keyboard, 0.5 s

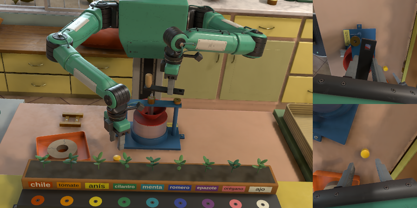R -90 915 1089, 0 100 1, 59 0 -81, 50. L 105 751 1227, 1 100 0, -17 0 -98, 30. Base. Camera 1791, 4 56 83, 100 -6 0

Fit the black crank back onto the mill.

R> f40 q3 L> a97 f9 w23 q10 x10
